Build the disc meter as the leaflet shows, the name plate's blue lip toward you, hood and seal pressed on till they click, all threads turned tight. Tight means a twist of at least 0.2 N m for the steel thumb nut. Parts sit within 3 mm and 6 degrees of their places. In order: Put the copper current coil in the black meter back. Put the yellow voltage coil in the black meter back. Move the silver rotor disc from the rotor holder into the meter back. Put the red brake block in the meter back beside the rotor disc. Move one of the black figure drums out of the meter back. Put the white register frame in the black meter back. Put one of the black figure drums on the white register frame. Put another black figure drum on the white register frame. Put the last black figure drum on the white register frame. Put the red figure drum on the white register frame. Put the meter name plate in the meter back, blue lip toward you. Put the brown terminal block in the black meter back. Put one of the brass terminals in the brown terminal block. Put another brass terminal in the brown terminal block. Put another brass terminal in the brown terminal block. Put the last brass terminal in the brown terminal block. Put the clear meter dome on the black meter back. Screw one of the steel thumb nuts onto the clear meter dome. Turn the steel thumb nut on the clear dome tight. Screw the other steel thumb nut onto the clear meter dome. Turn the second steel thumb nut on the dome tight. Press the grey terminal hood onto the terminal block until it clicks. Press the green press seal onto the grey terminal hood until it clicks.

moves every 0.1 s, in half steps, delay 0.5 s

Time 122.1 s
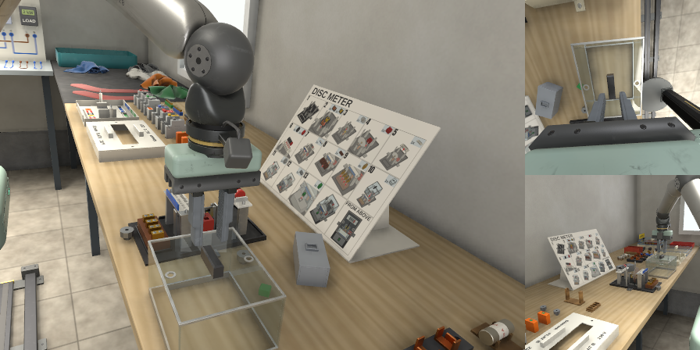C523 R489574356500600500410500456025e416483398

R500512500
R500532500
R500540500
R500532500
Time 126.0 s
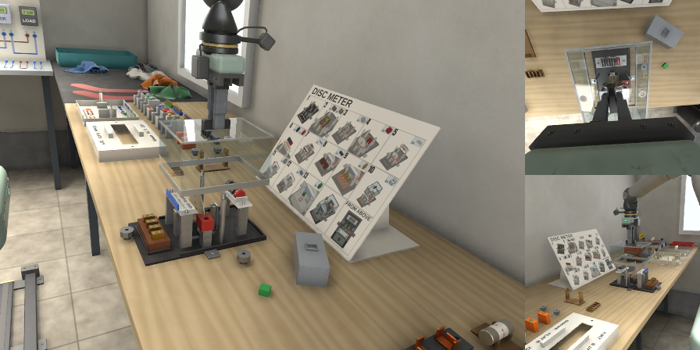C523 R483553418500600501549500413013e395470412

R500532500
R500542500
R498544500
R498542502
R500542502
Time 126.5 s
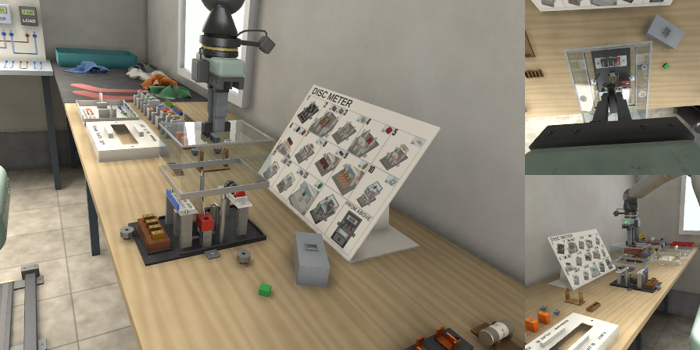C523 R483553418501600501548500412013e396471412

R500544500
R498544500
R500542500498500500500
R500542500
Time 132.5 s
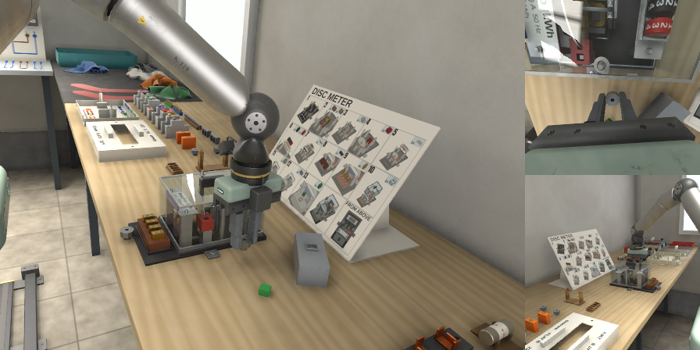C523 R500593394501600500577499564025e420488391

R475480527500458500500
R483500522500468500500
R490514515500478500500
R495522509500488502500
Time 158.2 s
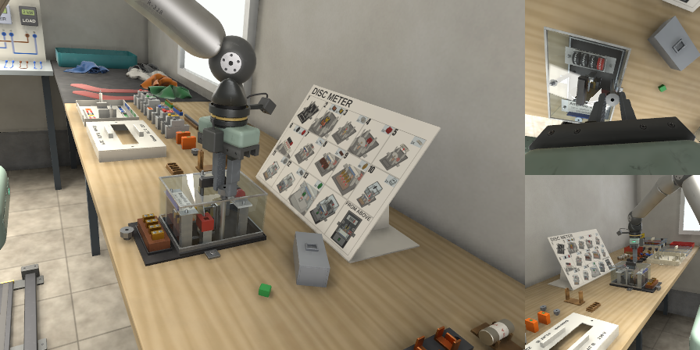C523 R489579406500600500558499419023e409478408

R498502500500602500500
R498502500500602500500
R498502500500600500500
R498502500500600500500
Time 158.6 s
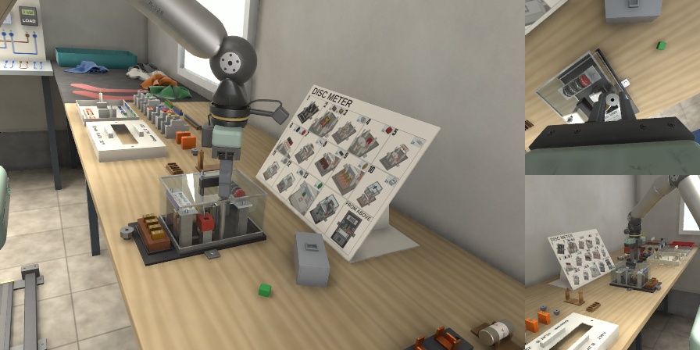C523 R489579406500600499483499401023e409478413

R498502500500602500500
R498502500500602500500
R498502500500602500500
R500502500500602500500
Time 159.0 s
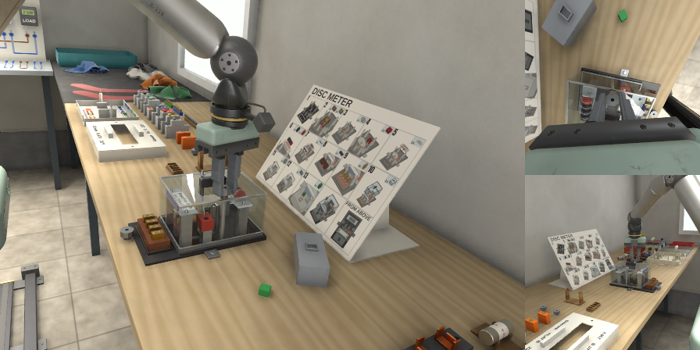C523 R489579406500600500419499442023e410479419

R500502500500600500500
R500502500500600500500
R500502500500594500500
R500502500500558500500
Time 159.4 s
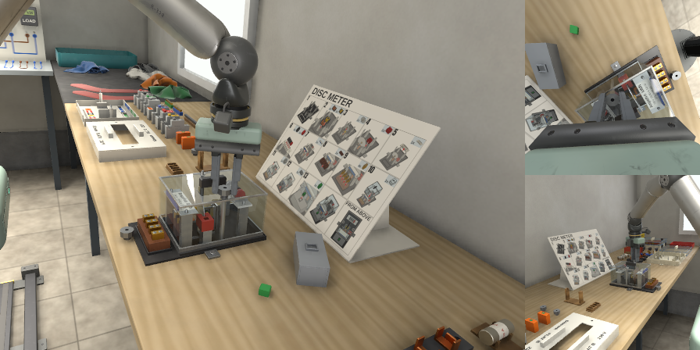C523 R489579406499600500401499517023e410481424

R500502500500520500500
hold
hold
R500502500500500500510
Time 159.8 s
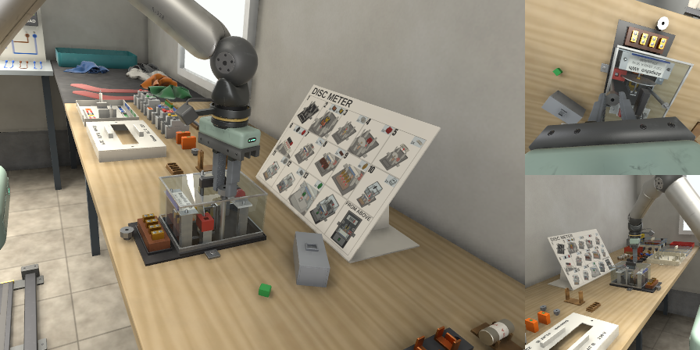C523 R489579406500600501440499580023e411483431

R500502500500500500508
hold
hold
R500500500500492500500
R500500500500456500500
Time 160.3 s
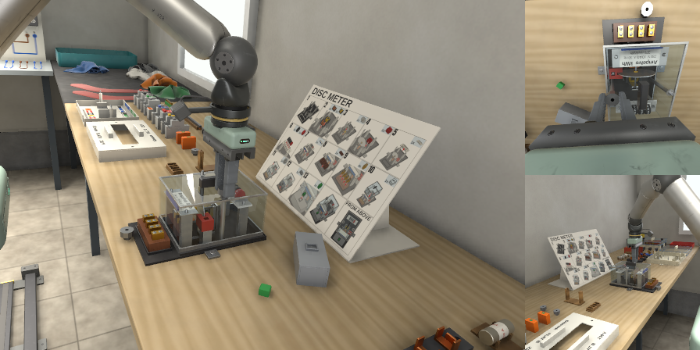C523 R489579406500600501448499585023e411483431

R500500500500418500500
R500498500500402500500
R500498500500398500500
R500500500500398500500
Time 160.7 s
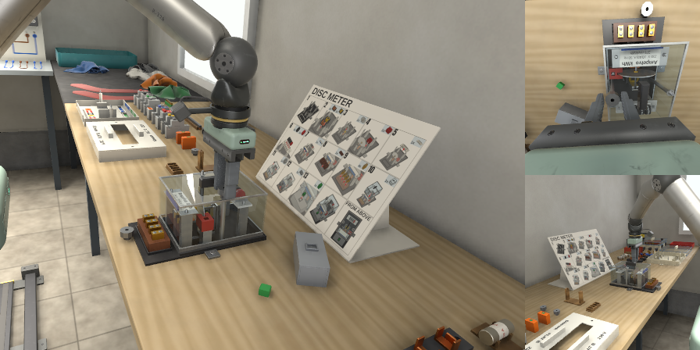C523 R489579406500600500447499585031e411483431

R500500500500400500500
R500500500500398500500
R500500498500398500500
R500500498500400500500
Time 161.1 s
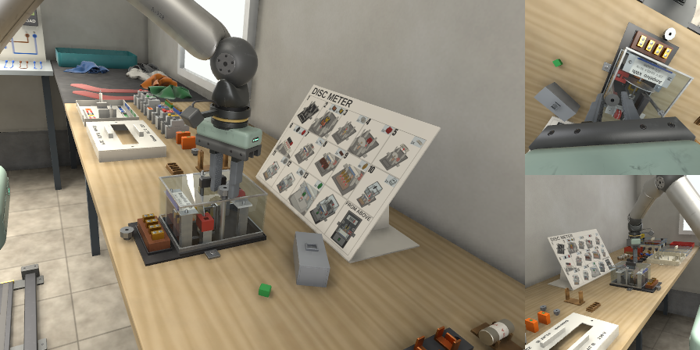C523 R489579406499600500404499529031e410481425

R500500500500398500500
R500500500500398502500
R500500500500400502500
R500500500500398500500
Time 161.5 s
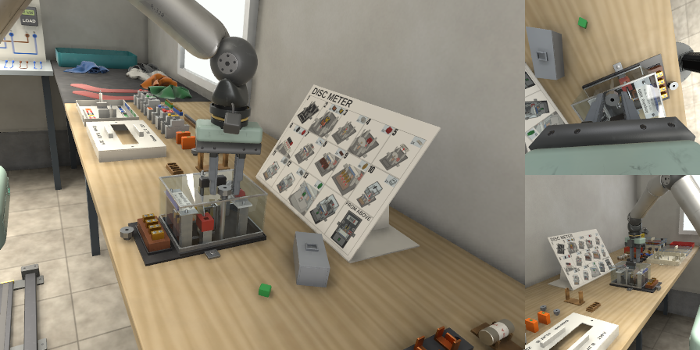C523 R489579406500600499412500453031e410479419

R500500500500398500500
R500500500500400500500
R500500500500400500500
R500500500500398500500
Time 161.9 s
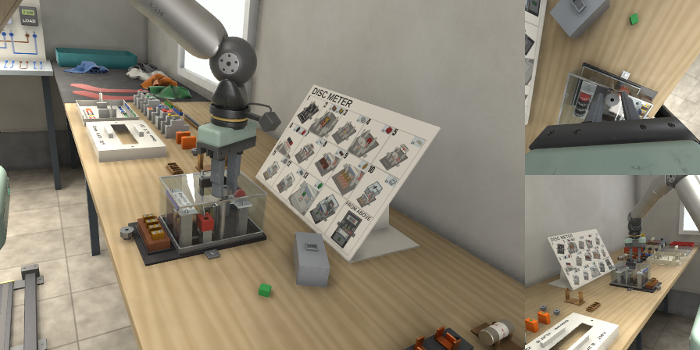C523 R489579406499600499462499408031e410479414

R500500500500398500500
R500500500500400500500
R500500500500398500500
R500502500500398502500
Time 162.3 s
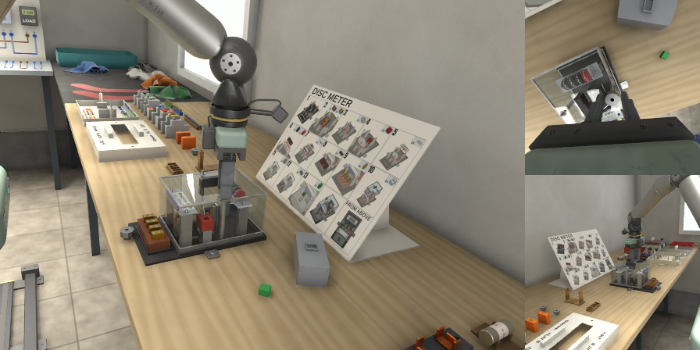C523 R489579406500600499547499412031e409478409

R500502500500398502500
R500500500500400500500
R500498500500408498500
R500500500500442500500
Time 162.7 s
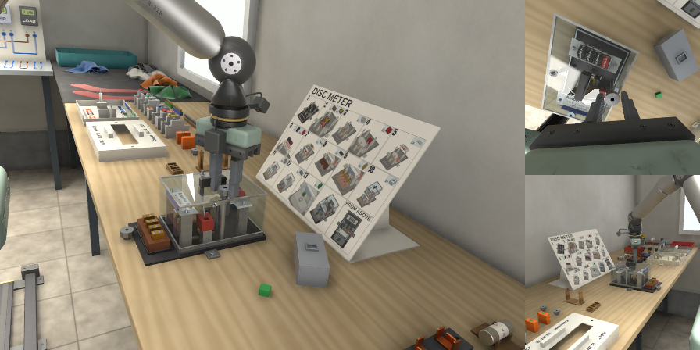C523 R489579406501600500592499462031e409478403

hold
hold
R500500500500500500484
R500500500
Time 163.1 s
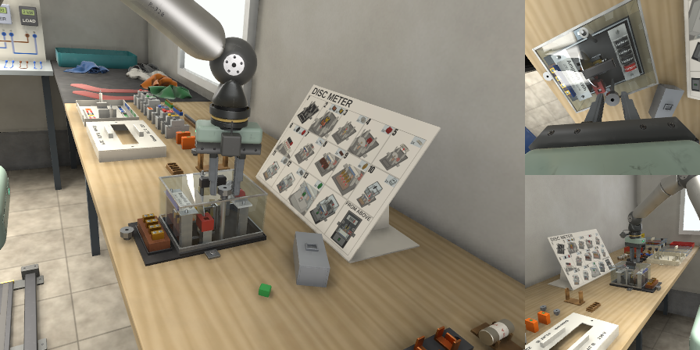C523 R489579406500600500593500538031e409479398

hold
hold
hold
R498500500500500500491
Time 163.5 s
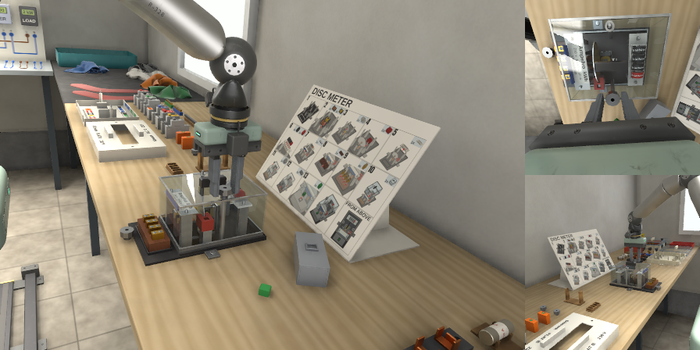C523 R489579406500600500585500553031e409479398

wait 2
R500500500500544500500
R500500500500588500500
R500500500500602500500
R500500500500604500500
R500500500500604500500
R500500500500602500500
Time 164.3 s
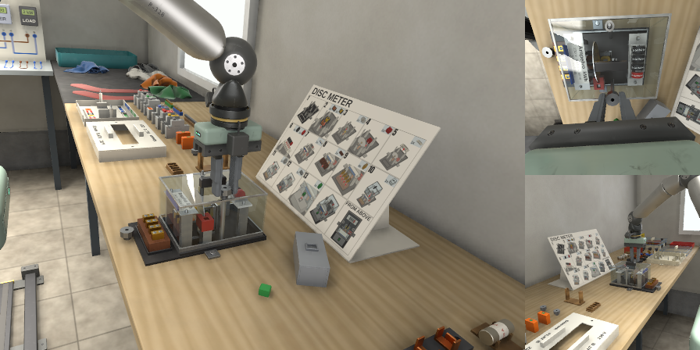C523 R489579406500600500587500549023e409479399

R500500500500602500500
R500500500500602500500
R500500500500602500500
R500500500500604500500
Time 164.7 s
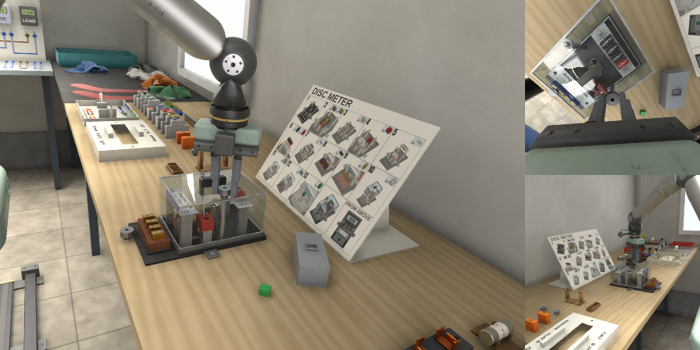C523 R489579406500600500593500463023e409478404

R500500500500604500500
R500500500500602500500
R500500500500602500500
R500500500500602500500
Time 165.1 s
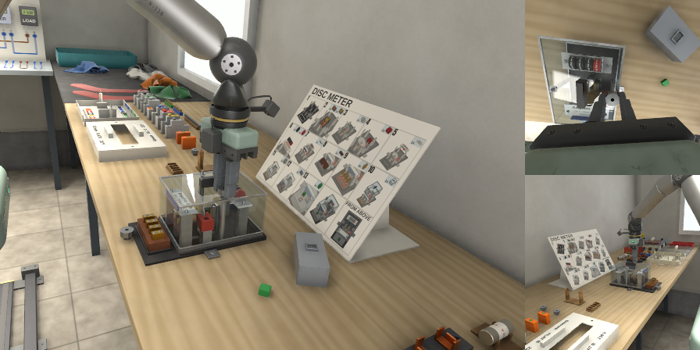C523 R489579406500600500549500413023e409478409

R500500498500602500500
R500500498500602500500
R500500498500602500500
R500500498500600500500
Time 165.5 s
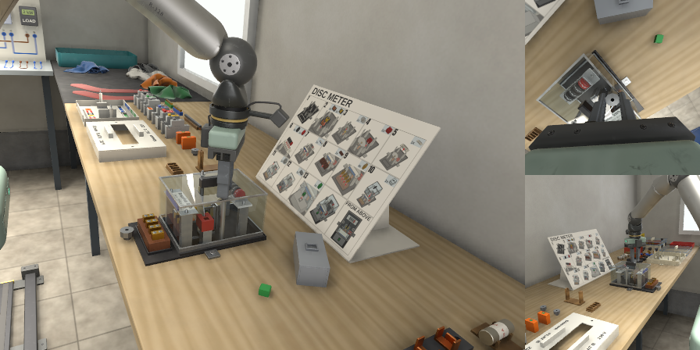C523 R489579406500600500471500404023e410479415

R500500498500590500500
R500500498500578500500
R500500498500564500500
R498500500500552502500
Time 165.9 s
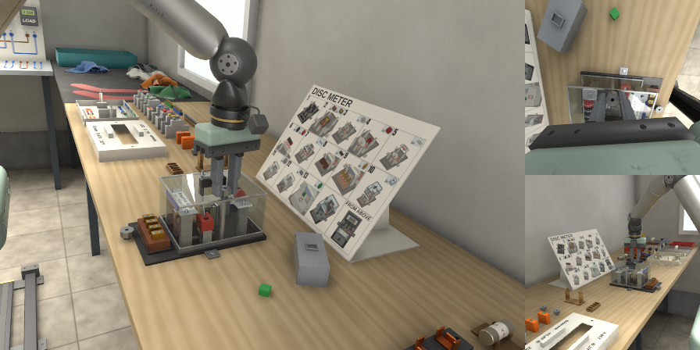C523 R489579406500600500407500462023e410480420

R498500500500532502500
hold
hold
R500500500498502500510
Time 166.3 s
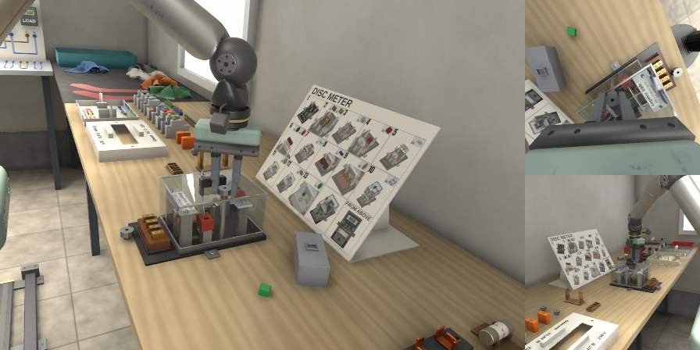C523 R489579406500600501402500519024e410481424

R500500500498502500509
R500498502500502500500
R500480500502500500500
R498464500502496500500
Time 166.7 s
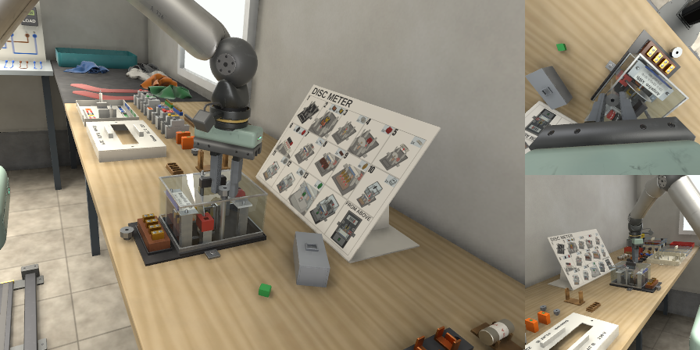C523 R489579406500600501405499531024e411481425

R492466499500486500500
R486476500500474500503
R476488499500458500500
R468500498500446500500
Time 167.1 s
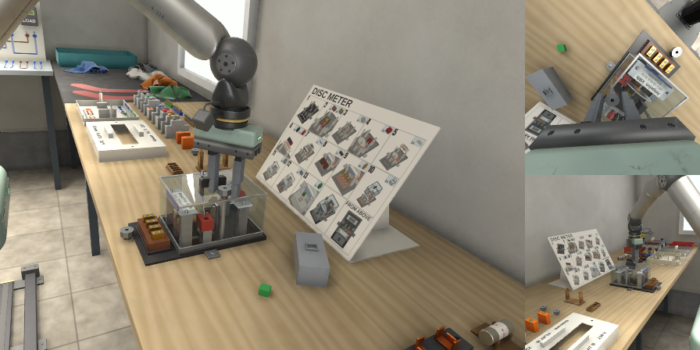C523 R489578406500600501405500532033e410481425

R464504498500440500500
R462502501500438500500
R462502499500436500500
R464504498500436500500
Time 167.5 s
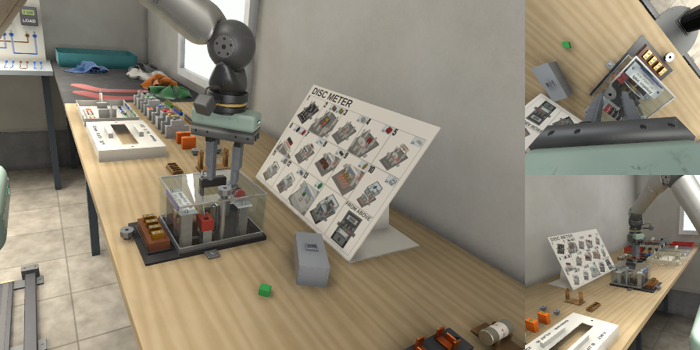C523 R487572406500600501402500517036e405477423

R462506499500438500500
R462506499498438500500
R462506499498438500500
R464510498500438500500
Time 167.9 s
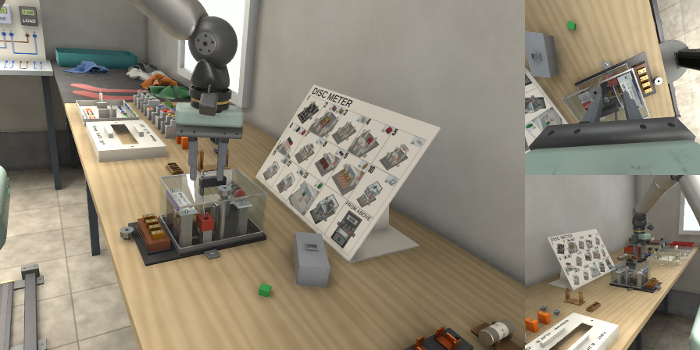C523 R479573406500600501404500471036e398473419

R464510498500438502500
R464510500500438502500
R462510501500438500500
R462512499500438500500
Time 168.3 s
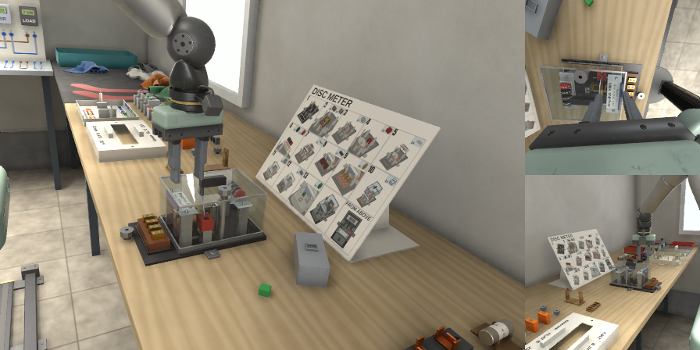C523 R470574405500600500430500429036e392469415

R464520498500438500500
R466528498500440500500
R466538498500442500500
R466548500500444500500
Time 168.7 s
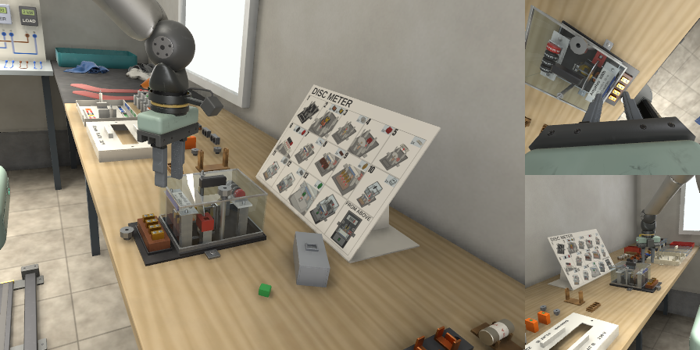C523 R462576405500600500471500404036e386467412

R468550500500446500500
R470548500500448500500
R474542499500456500500
R480534498500466502500
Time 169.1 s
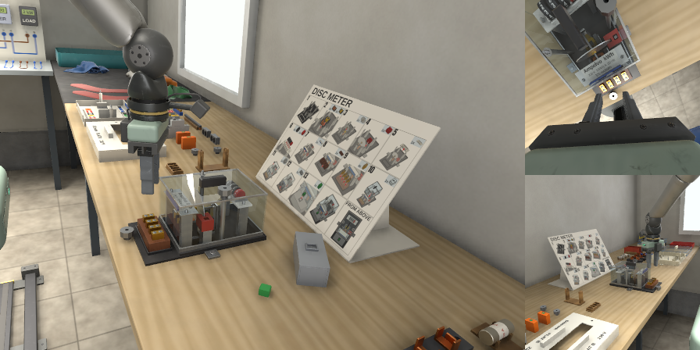C523 R454581405500600500518500402036e383466410

R486528500500480502500
R494524501500490500500
R498514500
hold
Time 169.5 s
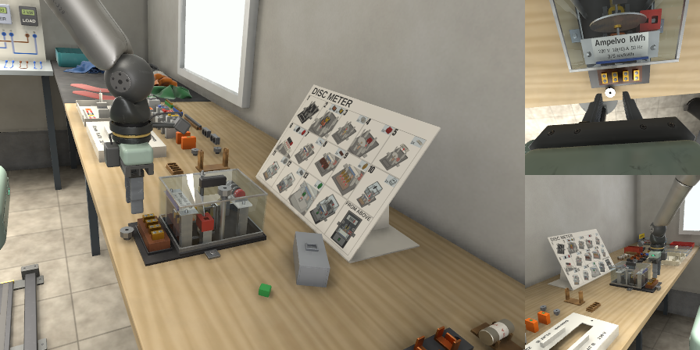C523 R447592405500600500555500417036e386467410

hold
R500516500
R500530498
R502530500
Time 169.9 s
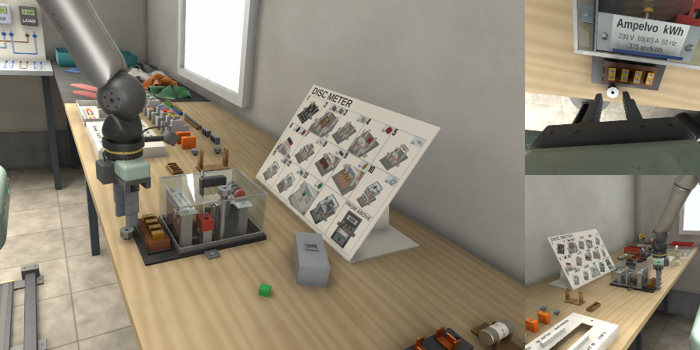C523 R444598405500600500567500425036e389468410

R500522500
R500512500
hold
hold
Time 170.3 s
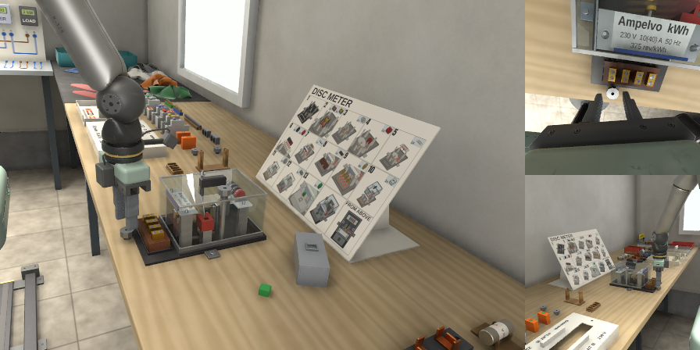C523 R444601405500600500566500425036e392469410

R500500500500500500479
hold
hold
hold
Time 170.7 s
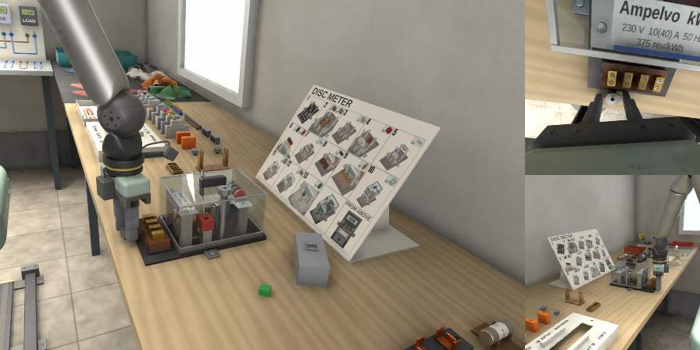C523 R444605404500600500566500425036e395470410

hold
hold
R500476500
R500450500500498500500
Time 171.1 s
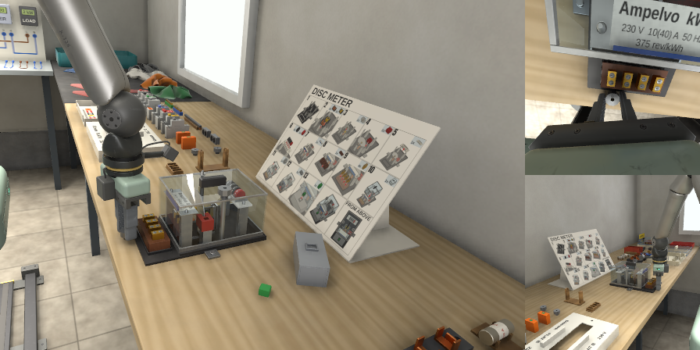C523 R444605404500600500566500425025e395470410

R502436502500492500500
R509436507500484500500
R516438514500466500500
R522442519500450500500
R527444521500444500500
R529446521500442500500
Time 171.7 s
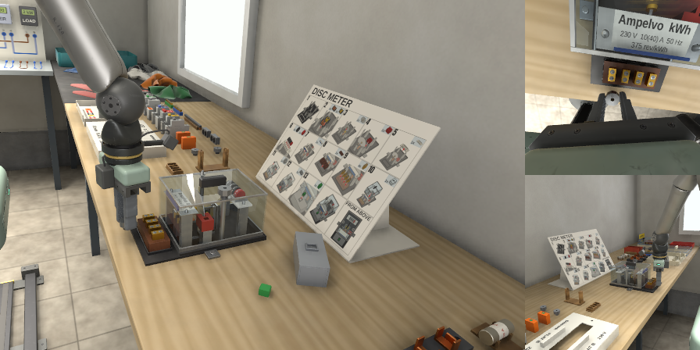C523 R445596405500600500568500427025e387467409

R529454523500440500500
R529466525500438500500
R529480525500436500500
R531490524500434500500
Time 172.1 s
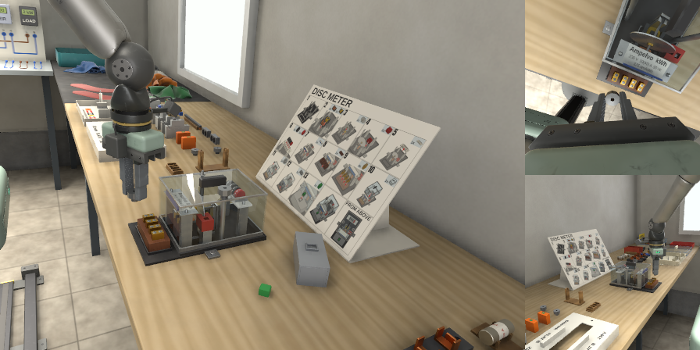C523 R450581409500600500591500459025e380465409

R531492526500434500500
R531492526500434500500
R531492524500434500500
R531494524500434500500
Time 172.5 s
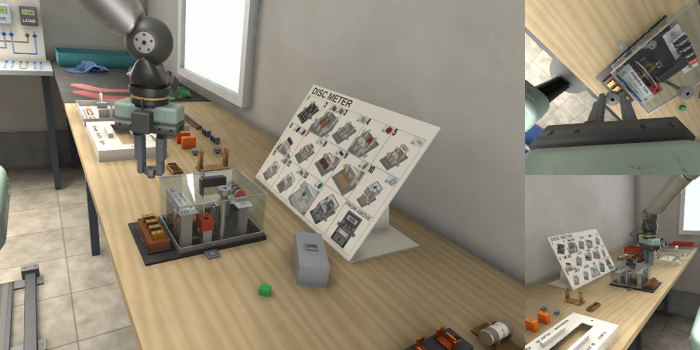C523 R456574414500600500600500501025e381465409

R531492526502434498500
R531492524502434500500
R531492524500434500500
R529494527500434500500
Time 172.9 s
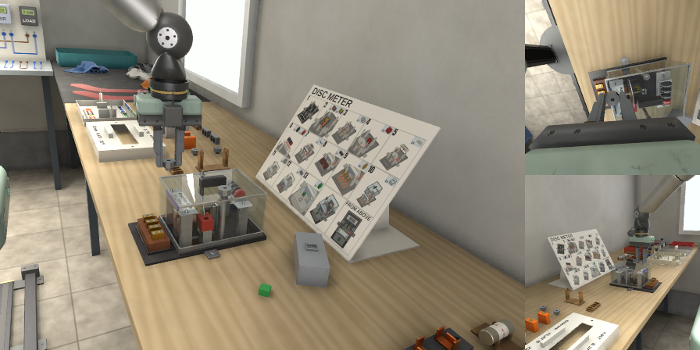C523 R463573420500600500586501550025e386467410

R527494523500440500500
R524496519500448498500
R518506516500460498500
R511518511500472500500
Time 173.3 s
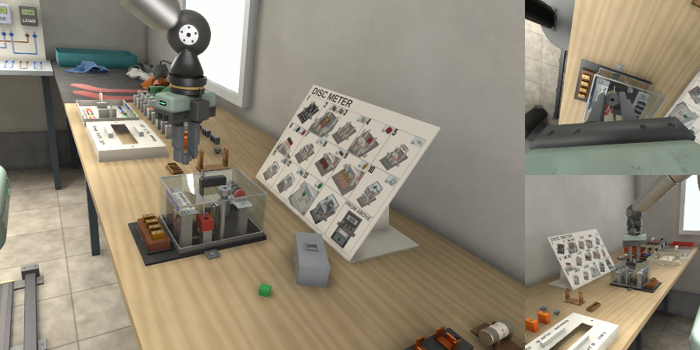C523 R470571425500600500550500587025e392469410

R509524505500486500500
R502524502500496500500
R500516500
hold
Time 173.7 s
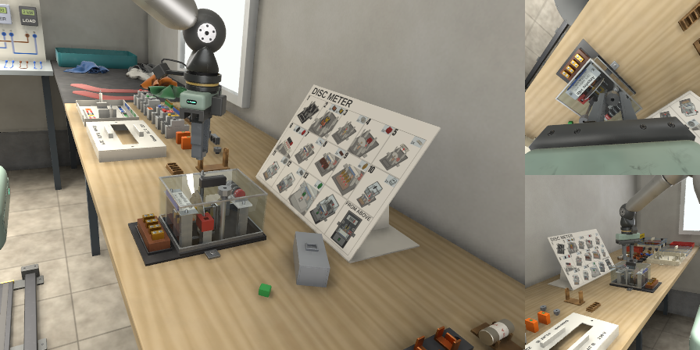C523 R475571430500600500512500599025e397471410

hold
R500500500
hold
R500504500
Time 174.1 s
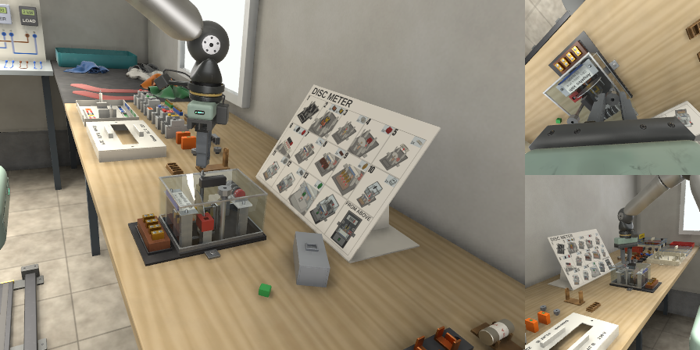C523 R476575431500600500505500600025e400473410

R498506500
R498508500
R500510500
R500512500
R500510500
hold
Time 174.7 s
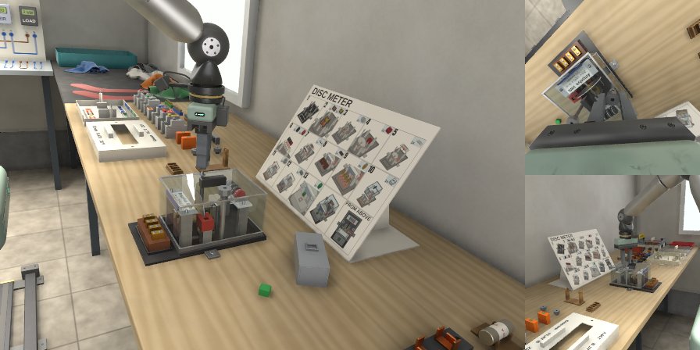C523 R476576431500600500506500600025e400473410

hold
R500504500500542500500
R500504500500586500500
R500504500500600500500
